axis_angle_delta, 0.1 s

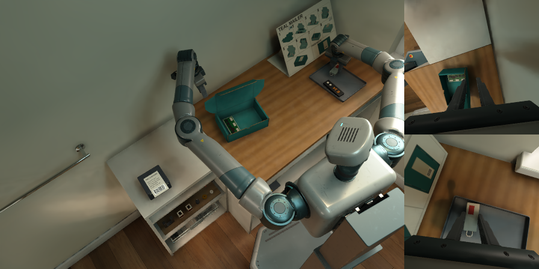R 706 -644 29, 9 -30 -95, -95 -30 0, 37. L 780 167 241, -1 -21 -98, 100 0 -1, 30. Base. Camera -189 553 1455, 52 -18 -84, -45 -89 -9

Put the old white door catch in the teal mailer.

right position: -0.4 2.2 4.6; rotation: 0.02 0.02 1.00 3.0; gripper: 2.8
left position: 0.0 0.0 0.0; rotation: -0.78 -0.63 0.01 0.1
base: 0.0 0.0 0.0
